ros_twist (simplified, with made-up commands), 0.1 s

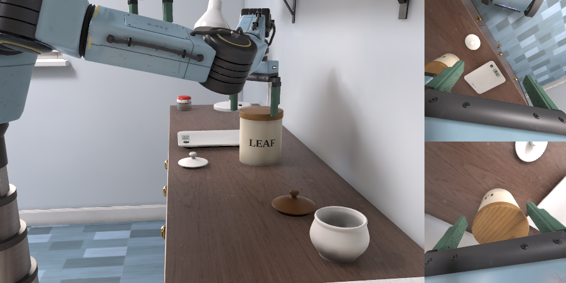R 546 -302 949, 1 0 -100, -1 100 0, 110. L 415 -74 1143, 0 0 -100, 0 100 0, 110. Camera -302 -869 1147, 74 61 -27, 64 -77 0

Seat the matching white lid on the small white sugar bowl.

right_twist: {linear: {x: -0.029, y: 0.003, z: 0.076}, angular: {x: 0.00, y: 0.00, z: 0.00}}
right_gripper: {position: 0.110}
left_twist: {linear: {x: 0.000, y: 0.000, z: 0.000}, angular: {x: 0.00, y: 0.00, z: 0.00}}
left_gripper: {position: 0.110}
